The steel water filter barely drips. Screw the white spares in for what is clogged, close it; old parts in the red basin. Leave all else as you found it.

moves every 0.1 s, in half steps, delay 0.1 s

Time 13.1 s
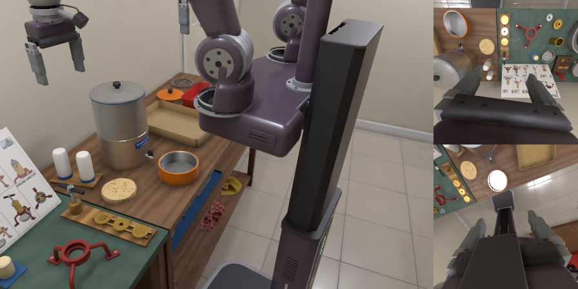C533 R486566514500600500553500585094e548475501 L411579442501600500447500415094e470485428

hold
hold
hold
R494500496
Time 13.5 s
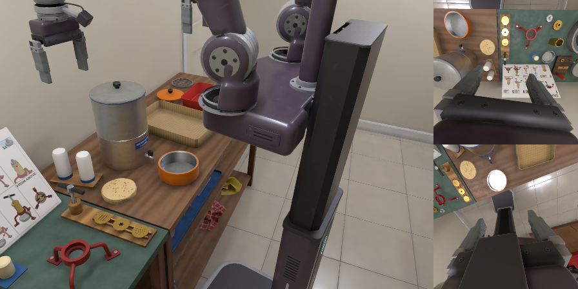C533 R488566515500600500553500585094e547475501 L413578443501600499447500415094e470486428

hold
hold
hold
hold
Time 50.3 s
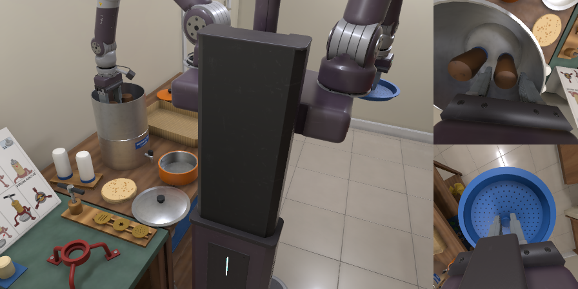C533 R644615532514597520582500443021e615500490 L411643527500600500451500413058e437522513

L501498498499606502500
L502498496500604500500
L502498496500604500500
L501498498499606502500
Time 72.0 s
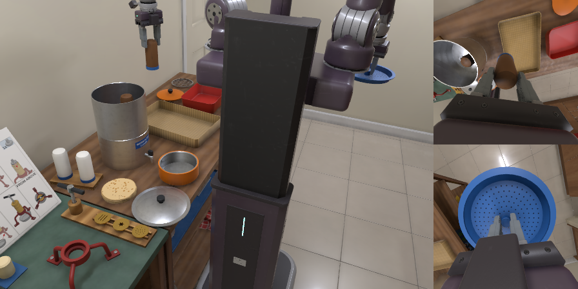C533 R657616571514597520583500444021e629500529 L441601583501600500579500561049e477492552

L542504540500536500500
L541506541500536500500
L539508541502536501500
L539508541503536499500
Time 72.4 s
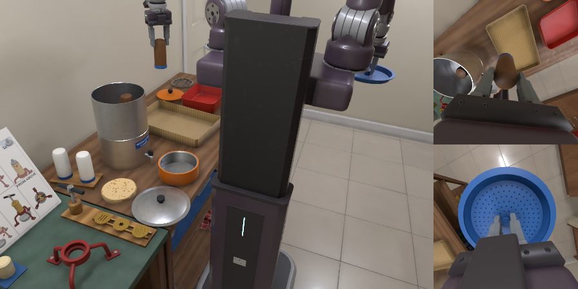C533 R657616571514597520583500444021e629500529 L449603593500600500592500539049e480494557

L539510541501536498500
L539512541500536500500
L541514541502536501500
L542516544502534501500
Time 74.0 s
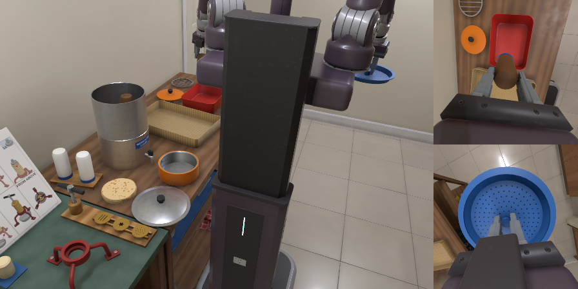C533 R657616571514597520583500444021e629500529 L490634642495596529587519455049e500521587

L559556566520522504500
L557556566520520504500
Re500502504 L554552562520518504500e532588512
Re503500503 L549546554517514505500e528586501
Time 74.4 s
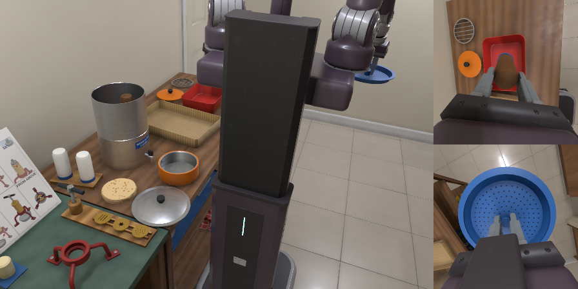C533 R658616571514597520583500444021e629500529 L502647657497591541578528444049e506537593

Re503500503 L536530537514510504500e520564498
Re503500503 L521516522510506502500e513540501
L509506510e505518504
L502500505
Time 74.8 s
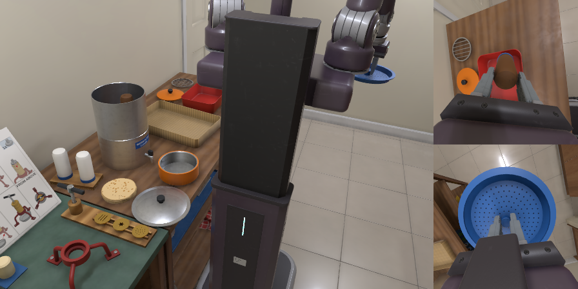C533 R658616571514597520583500444021e629499529 L510656666499587550573535441049e511551593

hold
hold
hold
hold
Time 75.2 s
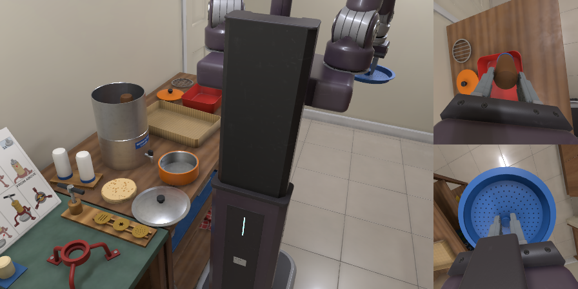C533 R658616571514597520583500444021e629499529 L511656667499587550573535441049e511552593

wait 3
L499496497
hold
hold
L496520498
L494548498
L492572494
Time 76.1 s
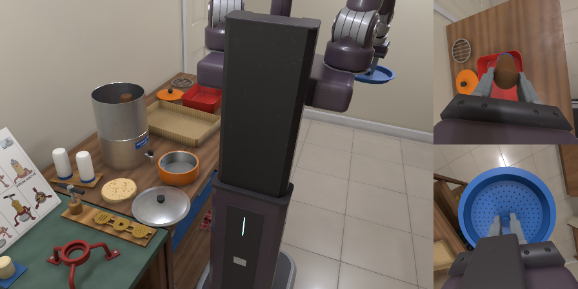C533 R658616571514597520583500444021e629499529 L510659667499587550573535441049e511554593

L490576498502500501504
L493566497
L495548496503498499505
L495534491
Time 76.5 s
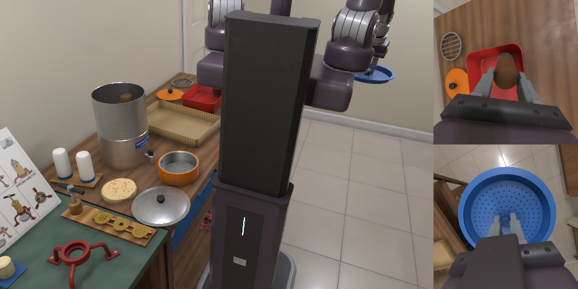C533 R657616571514597520583500444021e629499529 L508675667499586551573535442049e510571593

L492530483500500500500
L485520478
L482516471
L477518468
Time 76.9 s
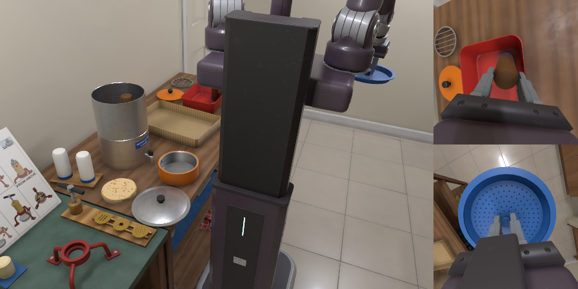C533 R658616571514597520583500444021e629499529 L506680663499586552573536442050e508574592

L477524468
L478528471
L479532473
L480536476
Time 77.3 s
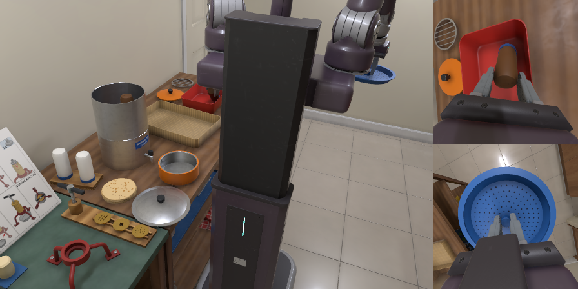C533 R658615570514597521583500444021e629500529 L501683658498585552573537443050e505575591

L481534479
L480530481
L482524481
L488514486
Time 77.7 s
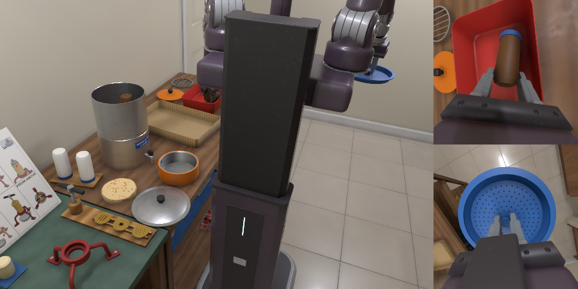C533 R657616571514597520583500444021e629499529 L496691655499586551573535442050e502580591

hold
hold
L501500498499500502517
hold
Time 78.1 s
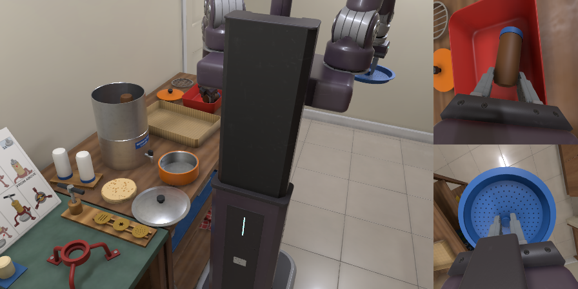C533 R658616571514597520583500444021e629499529 L496692654499586551573536442061e501581590

hold
hold
hold
hold
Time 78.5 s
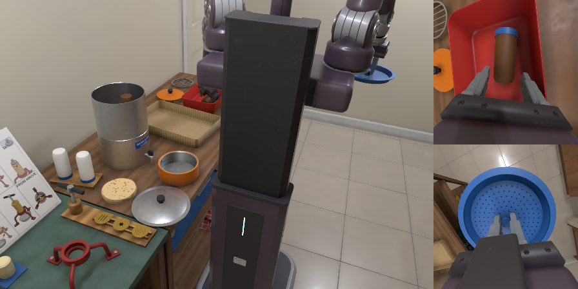C533 R658616571514597520583500444021e629499529 L496692654498586551573536442067e501582590

hold
hold
hold
L499468497
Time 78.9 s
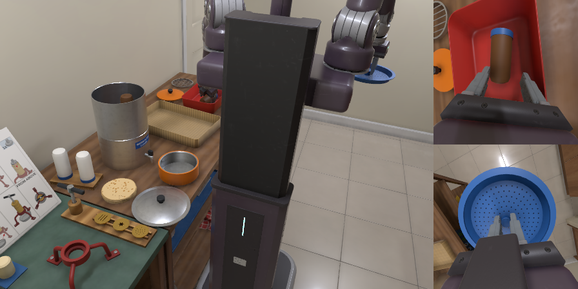C533 R658616571514597520583500444021e629499529 L496692654498586551573536442067e501581590

L499438497
L499410497
L501400494498498499500
L502416496490492493500
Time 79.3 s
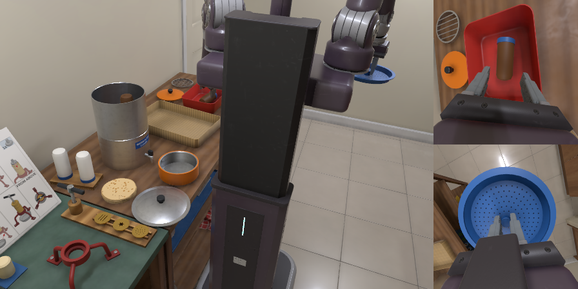C533 R658616571514597520583500444021e629499529 L496676654498586551573536442067e501564592

L502446494481486490500
L501472494480484491500
L499484493486488496500
L501494494494494498500
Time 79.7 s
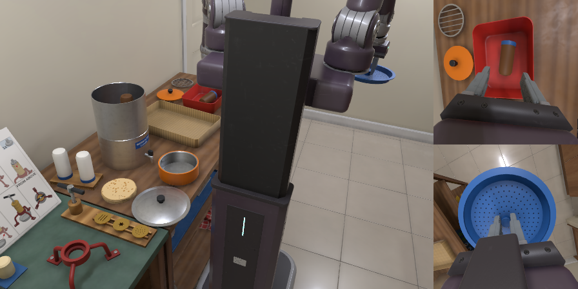C533 R658616571514597520583500444021e629500529 L496668654499592540581525446067e501553598

L500496496498498499500
hold
hold
L502498496
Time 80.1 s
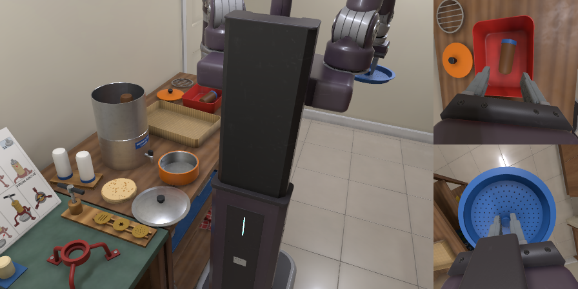C533 R657615571514597520583500444021e629499529 L496668653499592539581524447067e501553598

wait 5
L502498496
hold
hold
L500498496
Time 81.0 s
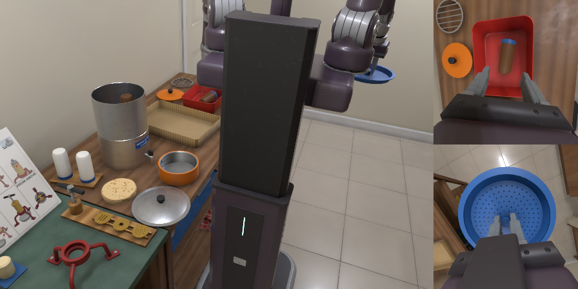C533 R658616571514597520583500444021e629499529 L496668653499592539581524447067e501553599

hold
L497496497
L489488495497496501500
L473474491495488502500
L454458485492482503500
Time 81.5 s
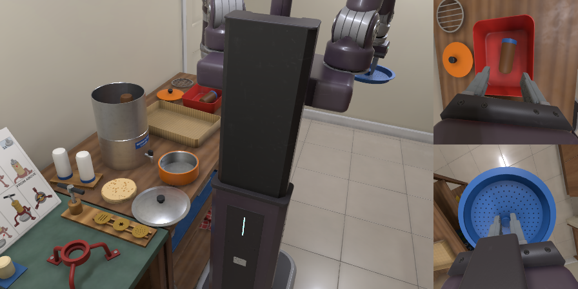C533 R658616571514597520583500444021e629499529 L494667653497592538582524448067e500550598

L439444476489476504500
L431432464486470503500
L431420449482464501500
L432414434479462498500
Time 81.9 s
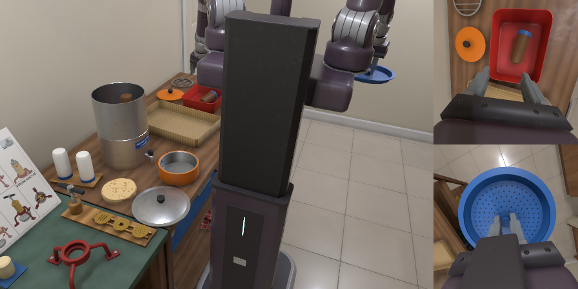C533 R657616571514597520583500444021e629499529 L481654647489595529590522463067e494536596

L443412425479462493500
L457414418478462491500
L473420417480466487500
L486428422482470486500
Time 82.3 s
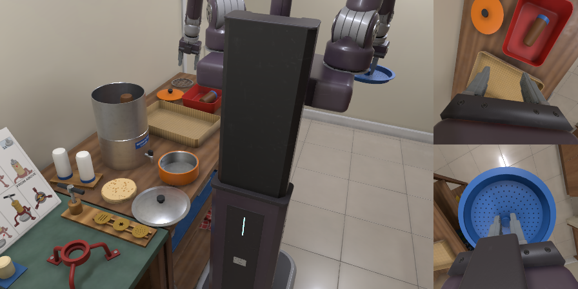C533 R657616571514597520583500444021e629499529 L470637632489599512598513486067e488519588

L495438430485474485500
L503452442488480486500
L507466459491486490500
L504480476494492493500
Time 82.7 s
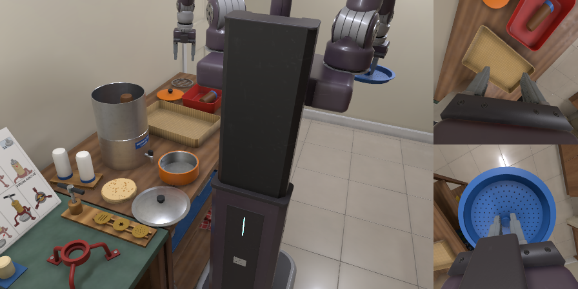C533 R657616571514597520583500444021e629500529 L469625619498600502600502502067e486509581

hold
L500496496
hold
hold
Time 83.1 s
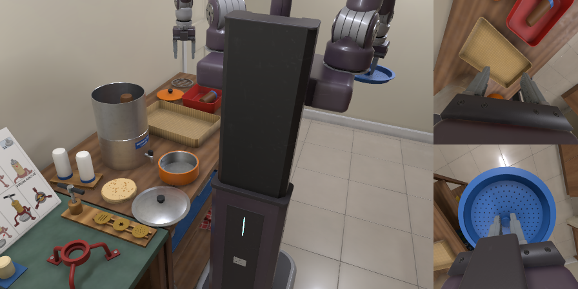C533 R657616571514597520583500444021e629500529 L470623617500600500600500505067e485508581

L502498496 B496500500
B485500500
B470500500
B457500500
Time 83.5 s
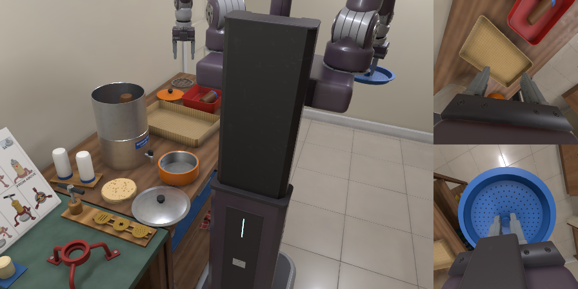C533 R656616567514597520583500444021e627499523 L468624613500600499600500504067e483508575

B447499500
B442499500
B443500499
B449500499
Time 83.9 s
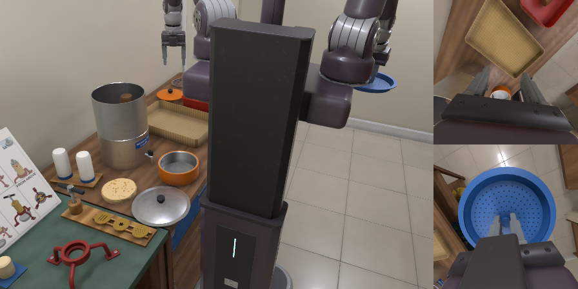C533 R646615542514597521582500443021e618499501 L459623588500600500600500505067e475508553

B460500500
B475500500
B490500500
hold
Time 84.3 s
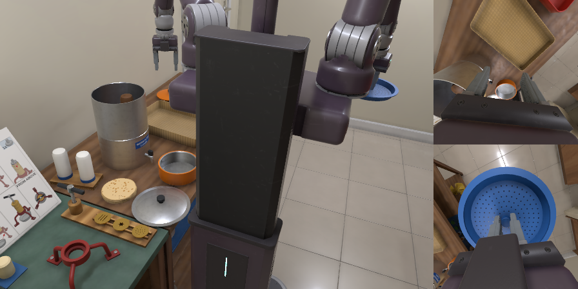C533 R642615531514597521582500443021e614500490 L454623577500600501600500504067e470508542

hold
hold
hold
hold
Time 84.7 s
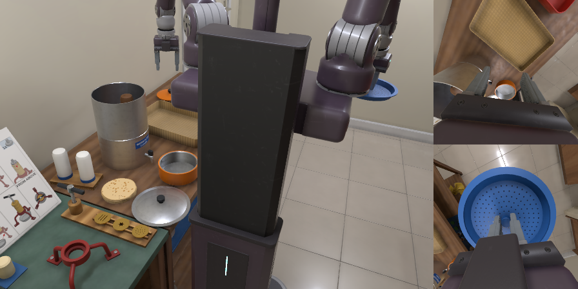C533 R643616533514597520583500444021e614500491 L455624580500600500600500504067e471508542

R499496493 L481494472500492500497
L466492453500484500500
L448494432500478500500
L437496419500474500500
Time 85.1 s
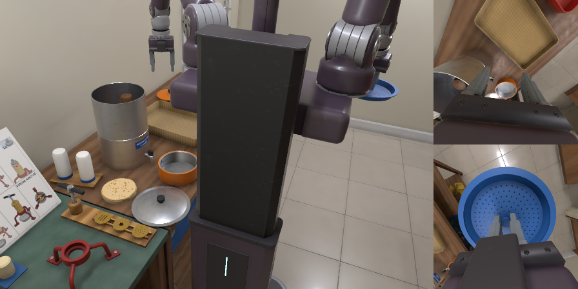C533 R643616532514597520583500443021e614500491 L450623573500600500599500512067e468506540

L432498410500470500500
L429498407500468500500
L430498409499468502500
L432500410497466501500
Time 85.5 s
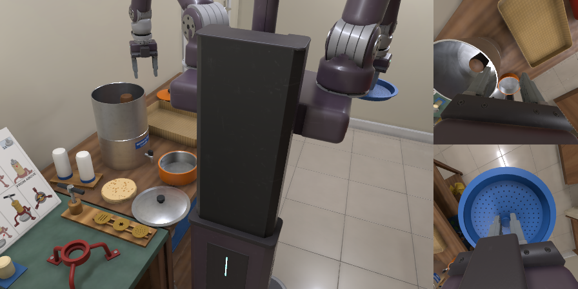C533 R643616532514597520583500443021e614500491 L434622552500600501593499536064e455502527

L432500410497466501500
L432498410499466502500
L431498407499466502500
L431498407498466499500
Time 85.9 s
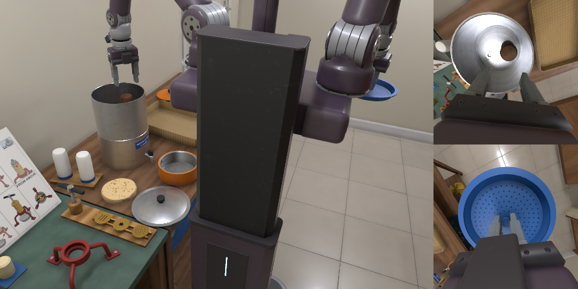C533 R643616532514597520583500444021e614500491 L420623533500600501581499558064e445502515

L431498407498466499500
L431500407499466502500
L430500409499468502500
L430498409497468501500
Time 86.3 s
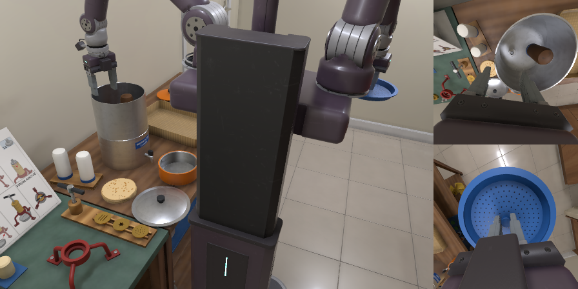C533 R643616532514597520583500444021e614500491 L407623517501600501567499575064e439503506

L430500409497470501500
L434508411499472502500
L439532419499476502500
L448558434497480501500
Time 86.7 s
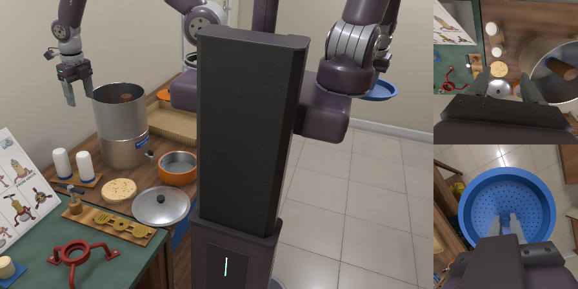C533 R643616532514597520583500444021e614500491 L393624499500600501549499587064e432507493

L468584458497488501500
L484600480499494502500
L496608494
L500606500
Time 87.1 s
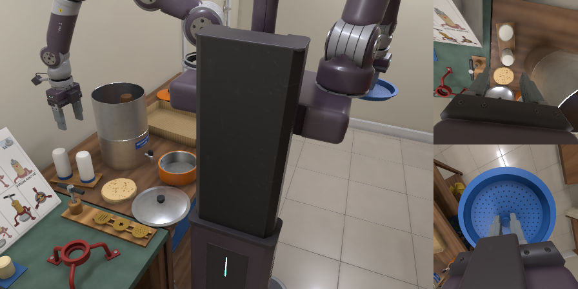C533 R642615532514597520583500444021e614500491 L387646491501600501542499591064e421527488

L502596501
L502580501
L502562501
L502546501
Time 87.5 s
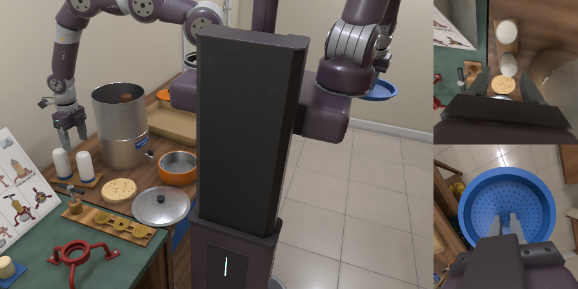C533 R643615532514597520583500444021e614500491 L387662491501600501542499591064e418540488

L502526501
L500510500
L500502500
hold
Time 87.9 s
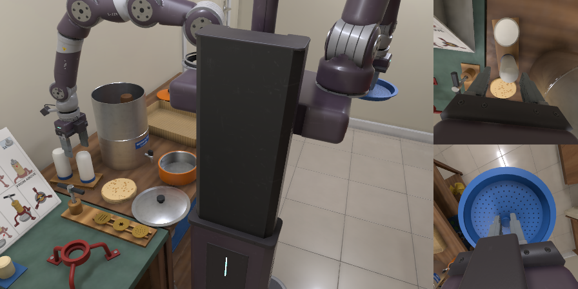C533 R643615532514597520583500444021e614500491 L387667491500600500542499591064e417546488

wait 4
L502498501
hold
L502498501
hold
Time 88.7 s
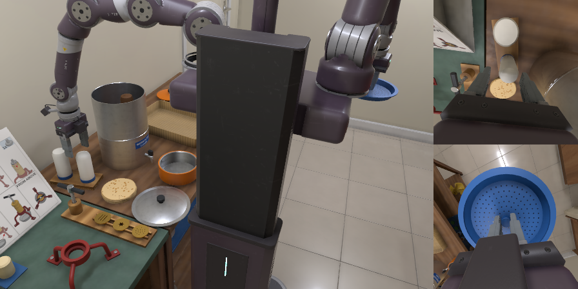C533 R643615532514597520583500443021e614500491 L387667492500600501542500591064e417547489

hold
L516496504500504500500
L527494509500506500500
L521494507
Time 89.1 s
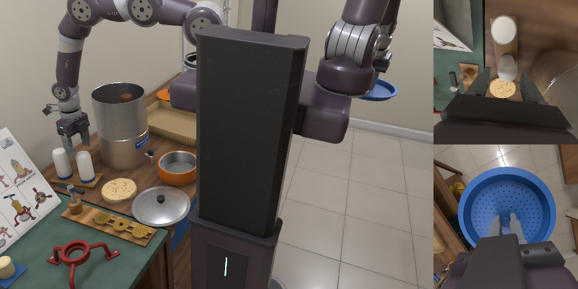C533 R642615532514597520583500443021e614500491 L390667493500600500544500590064e418545490

hold
hold
hold
L506516501
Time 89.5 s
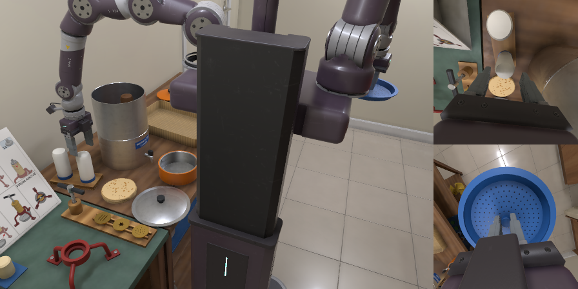C533 R642615532514597520583500444021e614500491 L390667493500600500544500590064e418545490

L511534500
L509542499
L503536499
L503522499
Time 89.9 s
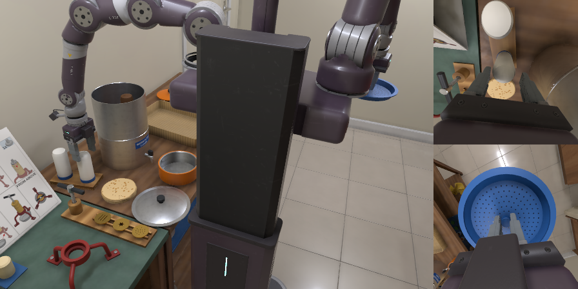C533 R642615532514597520583500444021e614500491 L392675493500600500544499590064e417552490

hold
hold
L501498498499500502479
hold
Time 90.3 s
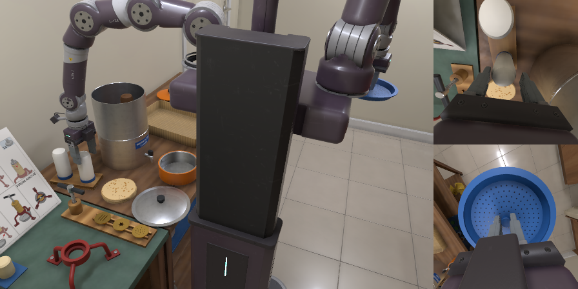C533 R643616532514597520583500443021e614500491 L392676493500600500545500590061e417553490

hold
hold
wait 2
L503478499500500500490
L503456499
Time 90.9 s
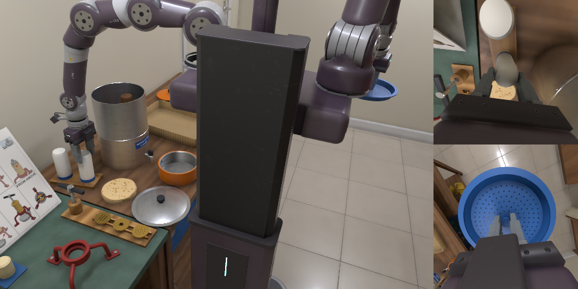C533 R642615532514597520583500444021e614500491 L392676493500600500544500590049e417552490

L502428501
L503410499
L503394499
L503388499
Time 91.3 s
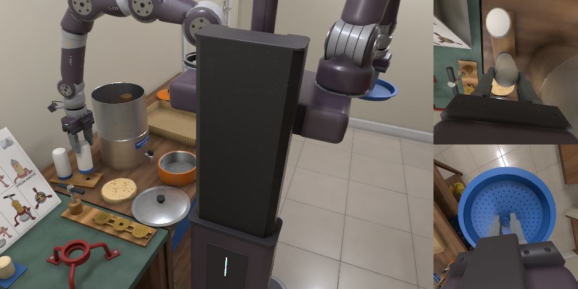C533 R643615532514597520582500443021e614500491 L392660493499600500545500590049e420535490

L503386503501502498500
L506388507501504498500
L510388513500504500500
L512388518500506500500
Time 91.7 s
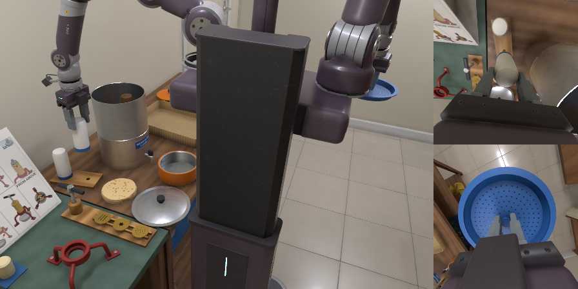C533 R642615532514597520583500443021e614500491 L392637495500600500546500589049e427515490

L515388522501506498500
L518390525501508498500
L522392531500510500500
L527400540500512500500
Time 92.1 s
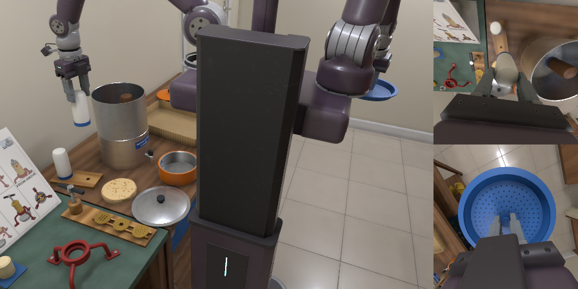C533 R643616532514597520583500443021e614500491 L395614500500600500551500586049e439499492

L538424560500518500500
L548450577500526500500
L555476586501530498500
L553490584501530498500
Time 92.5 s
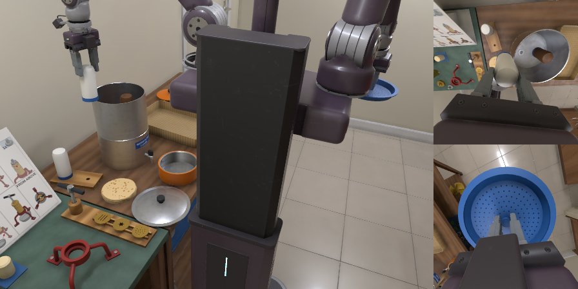C533 R643616532514597520583500444021e614500491 L404600513499600500563501578049e449491499

L542498566500524500500
L528498542500516500500
L515496522503508499500
L506496507
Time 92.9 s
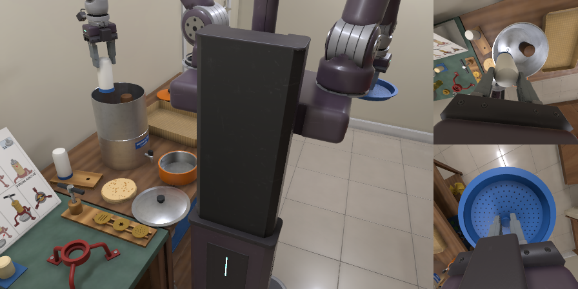C533 R643616532514597520583500444021e614500491 L411600525500600499574501568049e452491504

L502496501
hold
hold
L502520496
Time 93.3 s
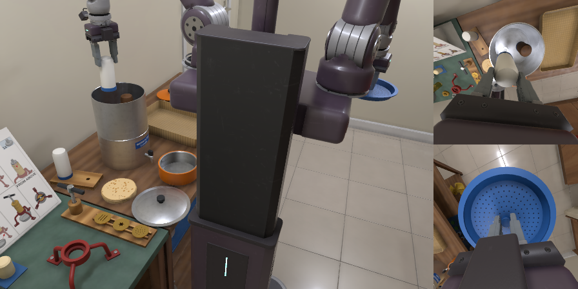C533 R643616532514597520582500443021e614500491 L412600527500600500574500567049e453491504

L502546496
L502570494503500499500
L502582494
L502592494504500500500
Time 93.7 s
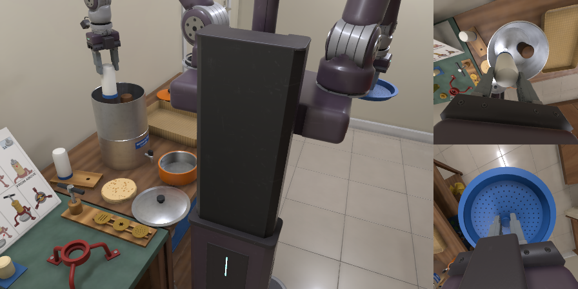C533 R643616532514597520583500443021e614500491 L412612526501600501574499567049e445498508

L502592494
L503586493
L504576495
L502558496502500501500
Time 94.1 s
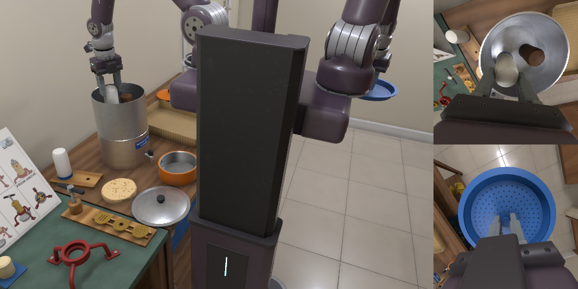C533 R642616532514597520583500444021e614500491 L412631526501600503574498567049e437511511

L503542497
L502520496
hold
hold
